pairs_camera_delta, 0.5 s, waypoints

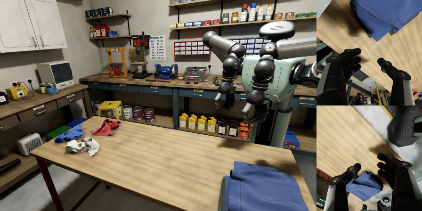R 367 8 939, -4 94 34, 93 -9 37, 39, tips 0 -29 145, 23 28 147, 0 28 147, -23 28 147. L 436 67 772, -5 94 34, -93 8 -36, 40, tips 0 30 145, 23 -28 146, 0 -28 147, -23 -28 146. Base. Camera 1463, -5 -93 -37

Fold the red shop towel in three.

R: position x=+1 y=+0 z=+0 rotation rx=-0.1 ry=+0.0 rz=+0.0 grip=+1 thumb thumb_x=+0 thumb_y=+0 thumb_z=+0 index index_x=+0 index_y=+0 index_z=+0 middle middle_x=+0 middle_y=+1 middle_z=+0 ring ring_x=+0 ring_y=+0 ring_z=+0 | L: position x=+0 y=+0 z=+0 rotation rx=-0.1 ry=+0.0 rz=+0.0 grip=+1 thumb thumb_x=+0 thumb_y=+0 thumb_z=+0 index index_x=+0 index_y=+0 index_z=+0 middle middle_x=+0 middle_y=+0 middle_z=+0 ring ring_x=+0 ring_y=+0 ring_z=+0 | base forward=+24 left=-69 turn_left=+2.2
